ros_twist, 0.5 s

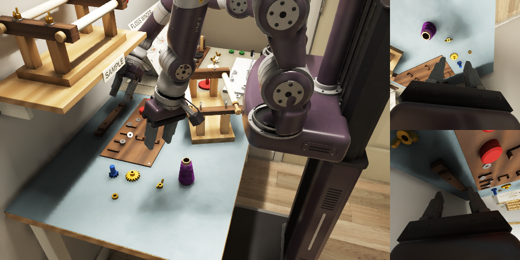R 620 -82 69, 21 65 -73, -95 32 2, 58. L 341 242 183, 23 5 -97, 55 81 18, 45. Base. Camera 101 801 700, 19 -76 -63, -97 -26 1

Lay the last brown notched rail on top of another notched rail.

right_twist: {linear: {x: 0.016, y: 0.036, z: -0.033}, angular: {x: 0.03, y: -0.03, z: 0.17}}
right_gripper: {position: 0.058}
left_twist: {linear: {x: 0.000, y: 0.001, z: 0.001}, angular: {x: 0.00, y: 0.00, z: 0.00}}
left_gripper: {position: 0.045}
cmd_vel: {linear: {x: 0.000, y: 0.000}, angular: {z: 0.000}}
